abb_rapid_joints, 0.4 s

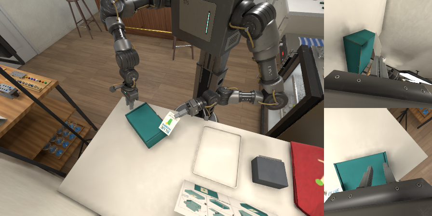R joints 98 0 -125 84 -55 -4 -1, 590 -48 180, 27 -1 -96, -7 -100 0, 30. L joints -8 37 -48 125 32 -24 -68, 440 183 158, 91 -33 -25, 27 3 96, 0. Torso joints 877. Base. Camera 754 509 852, -34 -49 -80, -75 65 -8
T_ROB_R: MoveAbsJ [98.0,-0.5,-125.0,83.8,-55.4,-3.9,-0.6], vmax, fine, tool0;
T_ROB_R: g_MoveTo 30.1;
T_ROB_L: MoveAbsJ [-8.4,37.5,-48.2,124.6,31.8,-23.8,-68.1], vmax, fine, tool0;
T_ROB_L: g_MoveTo 0.1;
Set_torso [877.3];
Set_base [0.0,0.0,0.0];

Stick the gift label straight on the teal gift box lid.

T_ROB_R: MoveAbsJ [98.0,-0.5,-125.0,83.7,-55.4,-3.9,-0.7], vmax, fine, tool0;
T_ROB_L: MoveAbsJ [3.5,26.6,-51.4,116.3,23.5,-29.2,-68.0], vmax, fine, tool0;
T_ROB_L: g_MoveTo 0.0;
Set_base [-0.2,0.0,0.0];
